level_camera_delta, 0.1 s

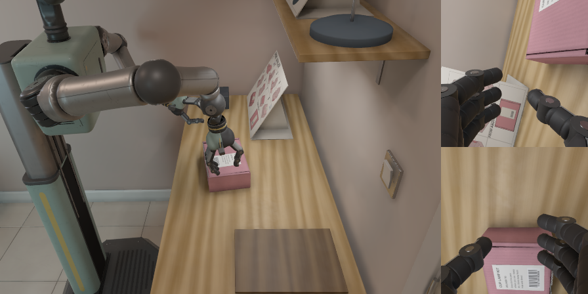R -10 736 959, 14 99 1, -98 14 -14, 50, tips 0 -34 145, 23 33 146, 0 33 146, -23 33 147. L -104 740 1310, 90 36 -25, -40 91 -15, 28, tips 0 24 145, 23 -22 147, 0 -22 147, -23 -22 147. Base. Camera 903, -2 57 82, 100 4 0

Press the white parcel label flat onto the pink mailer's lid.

R505495482500500500501t500500500i500500500m500500500r500500500 L500500499500500500501t500501500i500500500m500500500r500500500 B500500500
